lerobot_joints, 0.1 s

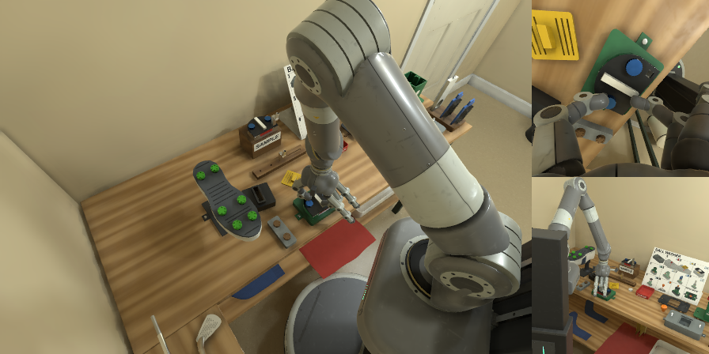R joints 1 45 -33 132 53 28 84, 357 -203 52, -7 0 -100, -100 -5 7, 33, tips 0 -30 158, 30 124 157, 0 26 160, -30 125 157. Torso joints 845. Base. Camera 271 314 875, 28 -52 -81, -88 -48 0
{"j1.pos": 1.1, "j2.pos": 44.9, "j3.pos": -33.3, "j4.pos": 131.8, "j5.pos": 53.4, "j6.pos": 28.1, "j7.pos": 84.3, "grip.pos": 22, "thumb_x.pos": 0.0, "thumb_y.pos": -30.3, "thumb_z.pos": 157.7, "index_x.pos": 30.3, "index_y.pos": 124.3, "index_z.pos": 157.1, "middle_x.pos": 0.0, "middle_y.pos": 26.0, "middle_z.pos": 160.1, "ring_x.pos": -30.3, "ring_y.pos": 124.5, "ring_z.pos": 157.0, "t1.pos": 845.1, "forward.pos": 0.0, "left.pos": 0.0, "turn_left.pos": 0.0}

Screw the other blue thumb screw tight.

{"j1.pos": 2.1, "j2.pos": 44.7, "j3.pos": -32.1, "j4.pos": 134.1, "j5.pos": 55.7, "j6.pos": 25.6, "j7.pos": 82.8, "grip.pos": 24, "thumb_x.pos": 0.0, "thumb_y.pos": -34.0, "thumb_z.pos": 161.6, "index_x.pos": 30.3, "index_y.pos": 123.8, "index_z.pos": 157.2, "middle_x.pos": 0.0, "middle_y.pos": 26.0, "middle_z.pos": 160.0, "ring_x.pos": -30.3, "ring_y.pos": 124.3, "ring_z.pos": 157.0, "t1.pos": 844.4, "forward.pos": 0.1, "left.pos": 0.0, "turn_left.pos": 0.0}
